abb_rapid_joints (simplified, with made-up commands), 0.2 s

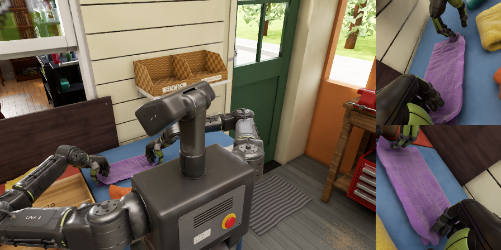R joints 87 45 -91 117 54 -63 52, 489 -103 840, 7 -3 -100, 89 46 5, 28, tips 15 25 124, 21 68 125, 4 68 125, -13 68 121, -27 71 109. L joints 78 52 -78 104 86 -53 -10, 508 138 847, 11 -2 -99, -50 86 -7, 28, tips 15 -25 124, 21 -68 125, 4 -68 125, -13 -69 122, -28 -71 109. Torso joints 298. Base. Camera -412 290 1536, 75 -48 -46, -55 -84 -2
T_ROB_R: MoveAbsJ [87.3,45.1,-91.4,117.0,53.9,-63.3,52.0], v10, fine, tool0;
T_ROB_R: g_MoveTo 28.0;
T_ROB_R: Set_thumb [15.2,25.2,124.3];
T_ROB_R: Set_index [20.9,68.0,125.3];
T_ROB_R: Set_middle [3.9,68.5,125.3];
T_ROB_R: Set_ring [-12.7,68.5,121.4];
T_ROB_R: Set_little [-27.4,70.6,109.0];
T_ROB_L: MoveAbsJ [77.9,51.7,-77.8,104.2,85.6,-52.9,-10.4], v10, fine, tool0;
T_ROB_L: g_MoveTo 28.3;
T_ROB_L: Set_thumb [14.9,-25.0,124.3];
T_ROB_L: Set_index [20.9,-68.3,125.2];
T_ROB_L: Set_middle [4.1,-68.4,125.1];
T_ROB_L: Set_ring [-12.8,-69.0,121.9];
T_ROB_L: Set_little [-27.7,-70.9,109.1];
Set_torso [297.6];
Set_base [0.0,0.0,0.0];

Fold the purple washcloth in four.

T_ROB_R: MoveAbsJ [88.7,48.2,-90.4,120.0,56.5,-63.0,49.3], v150, fine, tool0;
T_ROB_R: g_MoveTo 27.9;
T_ROB_R: Set_thumb [14.9,25.0,123.9];
T_ROB_R: Set_index [20.8,67.9,125.3];
T_ROB_R: Set_middle [3.8,68.4,125.4];
T_ROB_R: Set_ring [-12.1,68.6,121.2];
T_ROB_R: Set_little [-27.3,70.6,109.0];
T_ROB_L: MoveAbsJ [79.1,52.0,-76.8,104.0,88.7,-55.3,-13.3], v80, fine, tool0;
T_ROB_L: g_MoveTo 28.4;
T_ROB_L: Set_thumb [15.1,-24.5,124.3];
T_ROB_L: Set_index [20.5,-68.7,125.0];
T_ROB_L: Set_ring [-12.8,-68.3,121.8];
